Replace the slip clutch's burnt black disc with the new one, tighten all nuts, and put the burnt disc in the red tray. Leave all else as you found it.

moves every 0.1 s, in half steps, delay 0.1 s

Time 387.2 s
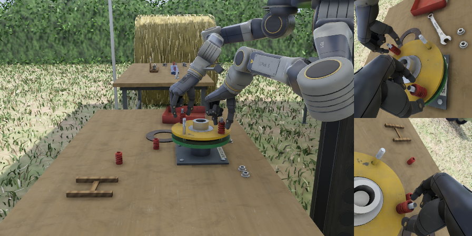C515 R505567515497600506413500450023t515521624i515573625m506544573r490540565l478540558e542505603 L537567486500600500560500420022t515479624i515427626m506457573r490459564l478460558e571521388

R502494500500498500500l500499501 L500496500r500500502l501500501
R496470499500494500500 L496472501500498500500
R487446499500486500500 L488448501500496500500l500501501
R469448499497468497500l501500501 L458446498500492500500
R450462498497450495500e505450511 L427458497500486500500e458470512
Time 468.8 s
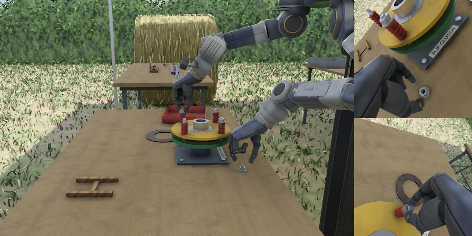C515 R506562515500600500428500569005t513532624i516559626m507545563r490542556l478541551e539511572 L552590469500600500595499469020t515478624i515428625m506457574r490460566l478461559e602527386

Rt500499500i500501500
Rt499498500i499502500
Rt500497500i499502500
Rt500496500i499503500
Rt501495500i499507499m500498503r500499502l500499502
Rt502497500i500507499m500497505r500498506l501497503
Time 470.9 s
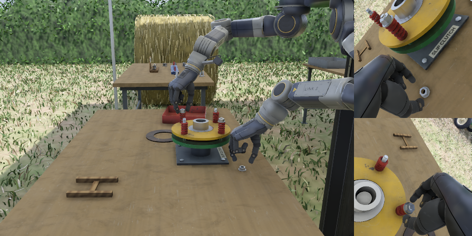C515 R506562514501600501423502436015t514526624i515568625m506543574r490540566l479539559e552495603 L552590469500600500595499469020t515478624i515428625m506457574r490460566l478461559e602526386

R499498502498436500500
R500498500498436500500
R501498498498430500500e498566484
R504498499500420500500e487574462
R504500499500410500500
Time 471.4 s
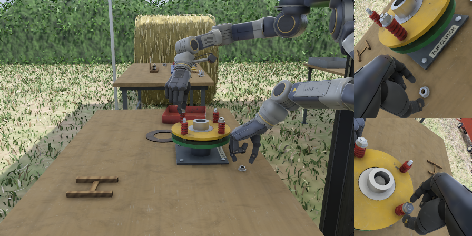C515 R505562514501600500475500403015t514526624i515568625m506543574r490540566l479539559e553503603 L552590469501600500595499469020t515478624i515428625m506457574r490460566l478461559e602527386

R502500500500400500500
R502500500500396500500e448490412
R502500500500394500500
R502498501498400500500e455470400
R502496501500438500500
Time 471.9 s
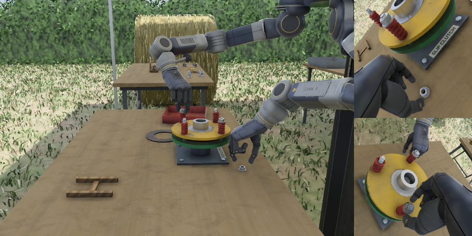C515 R506563514501600500563500422015t514526624i515568625m506543574r490540566l479539559e542507583 L552590469501600500595499469020t515478624i515428625m506457574r490460566l478461559e602526386

hold
hold
R503500503
R502500501500498500500t501504500i500496500
R502500501500486500500t501505500
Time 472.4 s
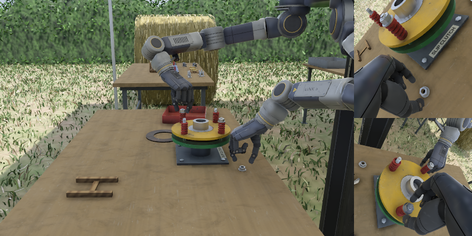C515 R506562514501600500582499442015t514526624i515568625m506543574r490540566l479539559e539504575 L552590469500600500595499469020t515478624i515428625m506457574r490460566l478461559e602527386

R502500501500478500500t500505500i500496500
R502500501500490500500t500504500i500495500
R502500501500512502500t500504500
R503500503500552502500t500502500i499500500e516506556
R503502503500586502500t501505498i501494498m500500499
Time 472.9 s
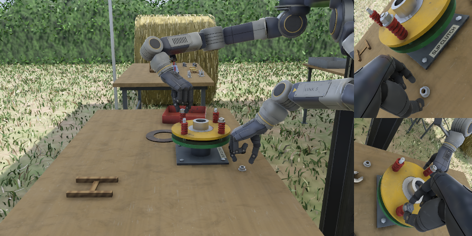C515 R506562514501600500585500447007t515532625i515563626m506544574r490540566l479539559e538504573 L552590469501600500595499469020t515478624i515428625m506457574r490460566l478461559e602527386

R503502503500600500500t501506498i501493498m500500497r500500498l500501498e545516600
R503500503498604500500t502507498i501492498r500500497
R502500501500602500500m500500497r500500497l500500498e549500583
R502500501500598500500t503508498i502491497m500500497r500500497l500500498e538480565
R502500501498586500500t503509498i502490497m500500497l500501498e526458549
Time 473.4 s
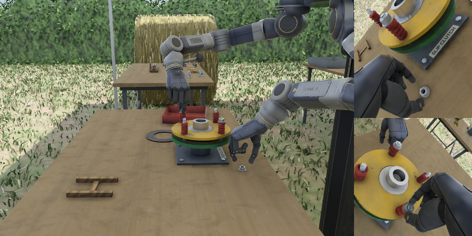C515 R506562514501600501511501401005t514533624i515562625m506544571r490540563l479540557e549506597 L552590469501600500595499469020t515478624i515428625m506457574r490460566l478461559e602526386

R502500501499572502500t503511497i501490497m500500497r500501498l501501498
R504500501500566500500t503512497i501489497m500500497r500501498l501501498
R504500501500564500500t503513496i501488496r500501498e494430499
R504500501500560500500t503514496i502486496m500500498r500501498l500500498
R504502499500558500500t503514495i502485495m500500498r500501498l500500498
